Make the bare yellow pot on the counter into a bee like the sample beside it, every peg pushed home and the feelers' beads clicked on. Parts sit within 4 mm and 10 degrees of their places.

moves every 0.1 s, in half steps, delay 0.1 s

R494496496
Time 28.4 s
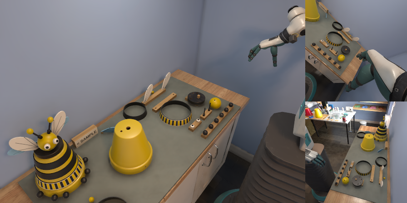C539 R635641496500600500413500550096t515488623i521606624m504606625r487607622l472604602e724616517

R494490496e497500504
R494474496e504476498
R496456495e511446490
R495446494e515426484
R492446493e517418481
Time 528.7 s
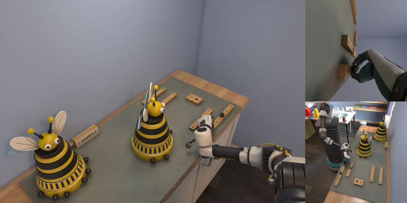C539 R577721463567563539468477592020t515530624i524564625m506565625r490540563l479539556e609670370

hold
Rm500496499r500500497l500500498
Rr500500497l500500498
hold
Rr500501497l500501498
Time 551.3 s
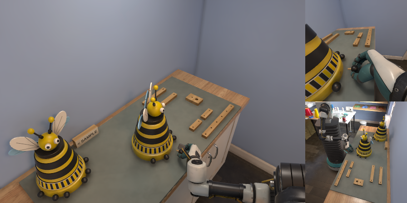C539 R530722419450570551569497572020t515530624i524564625m506565625r490543556l478542551e609688343

R483502497499502507500
hold
hold
R499496498
hold
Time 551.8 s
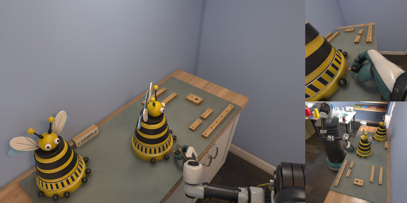C539 R528723419448568551570499572020t515530624i524564625m506565625r490543556l478542551e607690342

hold
hold
R498500501
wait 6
R497498499i499495499m501497499
R492498502501502502500
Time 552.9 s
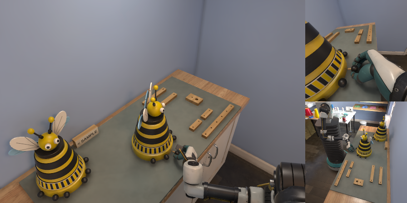C539 R528723419448568551570499572020t515530624i524564625m506565625r490543556l478542551e607690342

R488496503
R488496503t501506499i499496499
R492498502l501499501
R494498501r500500501
R496498500i499497499
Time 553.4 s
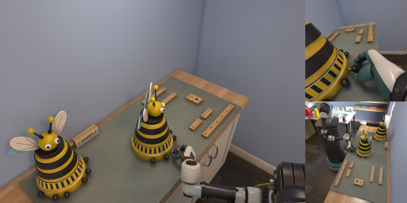C539 R526723420448568552570500571020t515529624i524564625m507565625r490543556l478542551e605690342

R496498500
R496498500
R496496500
R496496502
R496498502
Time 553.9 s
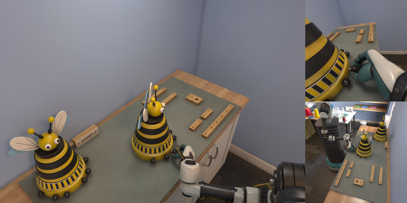C539 R526723421448568552570500571020t515529624i524564625m507565625r490543557l478541552e604691342

R494498501
R492498502
R491496504
R489496505
R488496503
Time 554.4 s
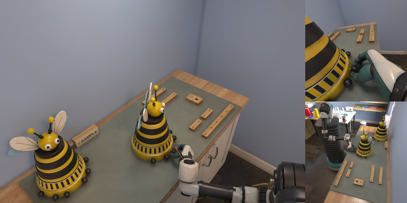C539 R524723422448568552570500571020t515529624i524564625m507565625r490543557l478541552e602691342

R490498502
R491498504
hold
R499498498t502508498i499496499
Rt503509498
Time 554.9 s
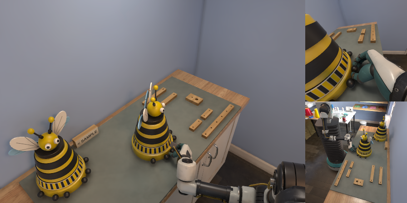C539 R523723423448568552570500571020t514529624i524564625m507565625r490543557l478541552e600691342

Rr499500499
hold
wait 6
Rt502506498i500497499m500498499l500501499
Rt501502500i500499500m500499500l500501500
R497496499t500499500i500501500m500501500l500500501
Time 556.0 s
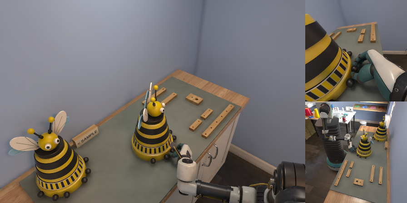C539 R523723422448568552570500571020t515529624i524564625m507565625r489543556l478542551e600691342

Rt500497500i500503500m500503500l500499501
Rt500496500i500504500m500504500
hold
Rm500501500
Rt501498500
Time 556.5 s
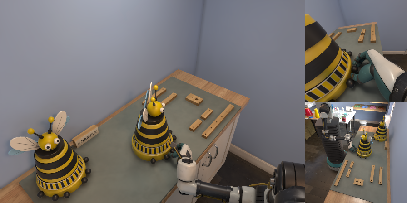C539 R523723422448568552570500571028t514525624i524568625m507569625r489543556l478541552e600691342

Rt501498500
hold
Rt501498500
hold
R501496497
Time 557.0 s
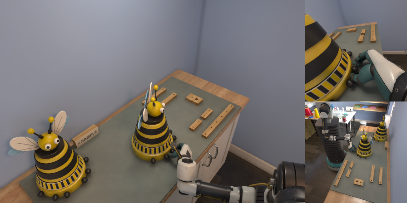C539 R523723422448568552570500571029t514524624i524569625m507569625r489543556l478541552e600691342

R508484489
R517472481r500499502l501500501
R521468474m500501500
R520472477t500501500i500501500r500498506l501498505
R511484486r500499504
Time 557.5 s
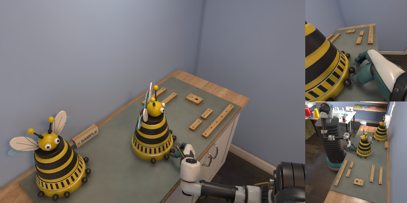C539 R526718419448568552570500571031t515523624i524569625m507569625r490542558l478541553e605690342

Rl500500503
R497498499r500500502l500501503
Rl501500502
Rr500500502l501499503
Rr500500502l501500501
Rr500500502l500500501
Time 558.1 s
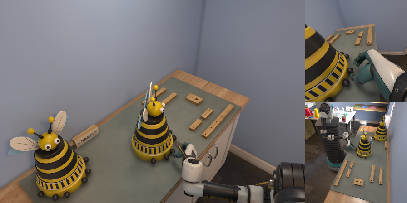C539 R527717418448568552570500571031t515524624i524569625m507570625r490541564l479539559e607689343

hold
Rr500500501
hold
Rl501500500
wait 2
R506478484504500498500t500490500i500510500m500510500
R514456469506500495500
R521436457514502491500
R523430451516506488500
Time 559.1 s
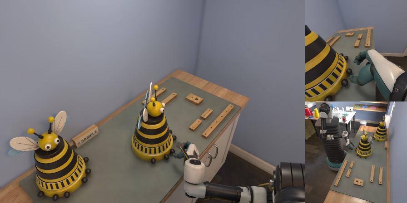C539 R530710413450567555570494571049t515515624i524579625m507579625r490540566l479539560e610689340

R520438457514506491500
R512456470507504497500
R505476487504502498500
hold
R497498499
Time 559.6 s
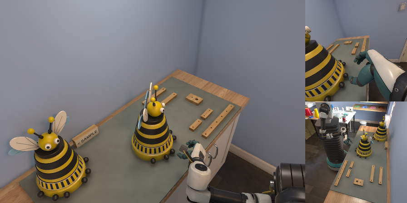C539 R534700407455565561572486568050t515514624i524579625m507580625r490540566l479539560e610691335

hold
hold
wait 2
R496498497
hold
hold
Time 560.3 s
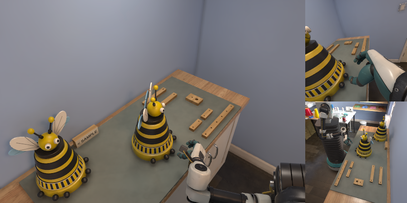C539 R534701407455565561572486568050t515514624i524579625m507580625r490540566l479539560e610691335

hold
hold
hold
hold
hold
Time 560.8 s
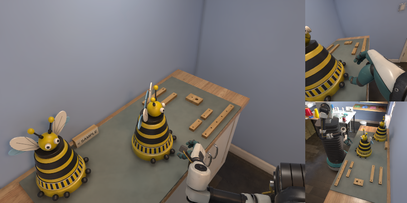C539 R533701407455565561572486568050t515514624i524579625m507580625r490540566l479539560e610691335

hold
hold
hold
hold
hold
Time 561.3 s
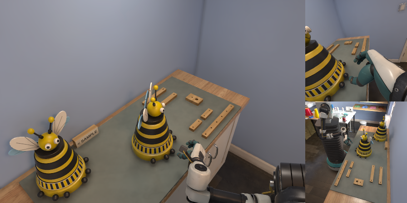C539 R533701407455565561572486568050t515514624i524579625m507580625r490540566l479539560e610691335

done
